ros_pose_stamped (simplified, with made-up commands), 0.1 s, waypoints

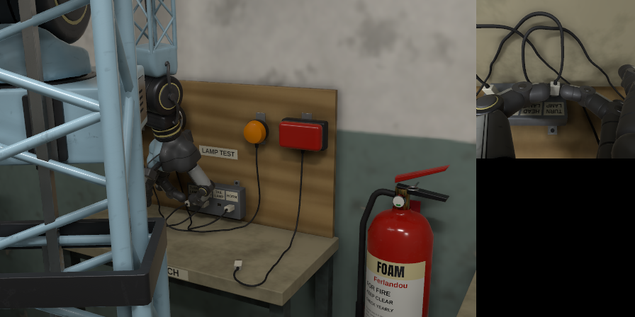R 652 -124 49, 28 -17 -94, 55 84 2, 13, tips 0 -20 158, 30 100 174, 0 17 161, -30 106 172. Camera -628 -245 501, 96 0 -27, 0 -100 -2
pose: {position: {x: 0.6519, y: -0.1240, z: 0.0494}, orientation: {x: 0.282, y: 0.945, z: -0.040, w: 0.161}}
gripper: {position: 0.0134}
thumb: {thumb_x: 0.0000, thumb_y: -0.0201, thumb_z: 0.1582}
index: {index_x: 0.0303, index_y: 0.0995, index_z: 0.1739}
middle: {middle_x: 0.0000, middle_y: 0.0166, middle_z: 0.1609}
ring: {ring_x: -0.0303, ring_y: 0.1060, ring_z: 0.1716}

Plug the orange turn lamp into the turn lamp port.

pose: {position: {x: 0.6425, y: -0.1197, z: 0.0465}, orientation: {x: 0.262, y: 0.944, z: -0.052, w: 0.196}}
gripper: {position: 0.0198}
thumb: {thumb_x: 0.0000, thumb_y: -0.0237, thumb_z: 0.1583}
index: {index_x: 0.0303, index_y: 0.1195, index_z: 0.1619}
middle: {middle_x: 0.0000, middle_y: 0.0197, middle_z: 0.1602}
ring: {ring_x: -0.0303, ring_y: 0.1150, ring_z: 0.1646}
